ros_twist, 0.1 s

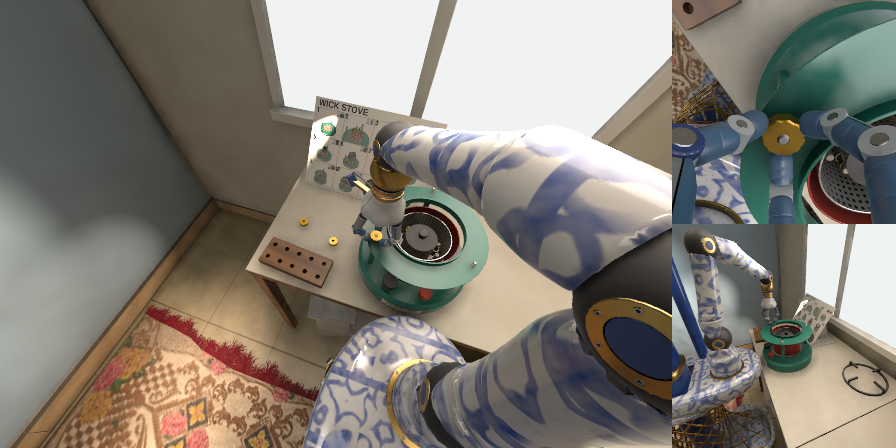R 360 184 1009, -1 0 -100, 51 -86 0, 26, tips 0 -21 147, 17 11 147, -20 9 147. Base. Camera 35 174 1514, 53 18 -83, 32 -95 -1

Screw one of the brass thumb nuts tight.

twist: {linear: {x: 0.002, y: 0.000, z: 0.017}, angular: {x: -0.02, y: 0.02, z: 2.02}}
gripper: {position: 0.028}
thumb: {thumb_x: 0.000, thumb_y: -0.022, thumb_z: -0.004}
index: {index_x: 0.000, index_y: 0.000, index_z: 0.000}
middle: {middle_x: -0.019, middle_y: 0.010, middle_z: -0.004}
cmd_vel: {linear: {x: 0.000, y: 0.000}, angular: {z: 0.00}}
